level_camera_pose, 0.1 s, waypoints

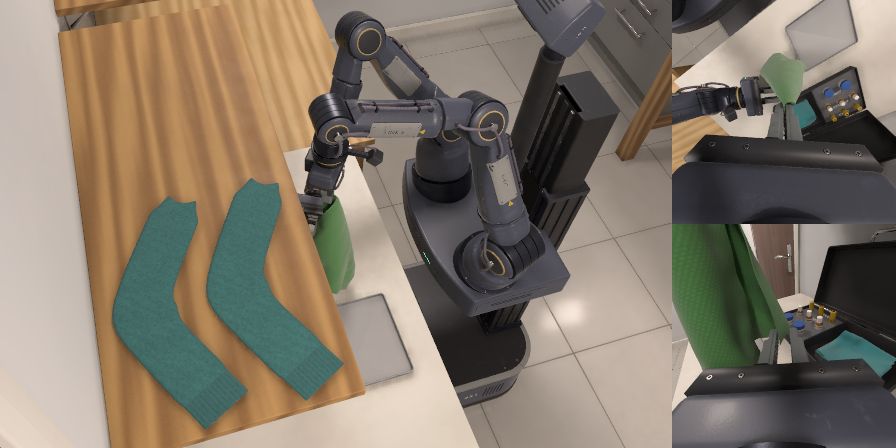R -24 1320 858, -17 16 -97, -99 0 17, 16. L 19 1117 850, 0 100 0, -30 0 -95, 2. Base. Camera 1466, 3 82 57, 100 -3 0
R494830464483516403401500517016 L505779462500600500470500405002 B500500500

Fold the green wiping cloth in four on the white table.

R494830465484516403401500517003 L505779462500600500470500405000
